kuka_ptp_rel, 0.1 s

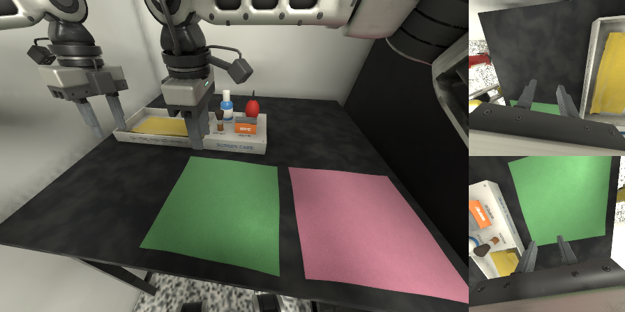R joints 117 7 -97 85 -64 89 0, 406 37 927, 2 0 -100, -97 23 -2, 40. L joints 120 41 -109 85 115 -101 102, 458 241 928, -14 5 -99, 86 -48 -14, 40. Torso joints 242. Base. Head -5 42. Camera 123 -7 1122, 74 -7 -67, -9 -100 0

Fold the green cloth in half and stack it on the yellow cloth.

R: PTP_REL {A1 0.60, A2 4.42, A3 0.23, A4 6.67, A5 0.05, A6 -0.70, A7 2.14}
L: PTP_REL {A1 0.34, A2 -0.13, A3 0.96, A4 4.97, A5 0.29, A6 2.07, A7 4.47}
